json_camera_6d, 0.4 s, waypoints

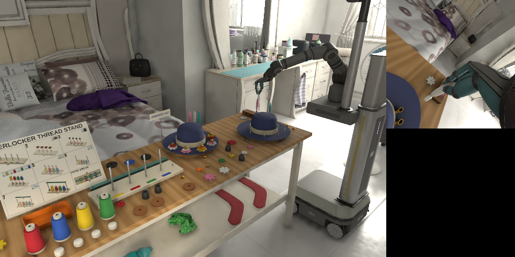R 428 -235 1905, -2 90 43, -58 -36 73, 0, tips 13 33 103, 19 43 105, 5 43 105. Base. Camera 784, -2 -91 -40
{"arm": {"position": [0.428, -0.235, 1.905], "rotation": [-0.816, 0.235, -0.528, -0.578, -0.356, 0.734], "gripper": 0.000, "thumb": [0.013, 0.033, 0.103], "index": [0.019, 0.043, 0.105], "middle": [0.005, 0.043, 0.105]}, "base": [0.000, 0.000, 0.000]}

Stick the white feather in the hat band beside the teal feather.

{"arm": {"position": [0.463, -0.193, 1.859], "rotation": [-0.822, 0.233, -0.519, -0.569, -0.371, 0.734], "gripper": 0.000, "thumb": [0.013, 0.044, 0.099], "index": [0.018, 0.037, 0.103], "middle": [0.005, 0.039, 0.102]}, "base": [0.000, 0.000, 0.000]}
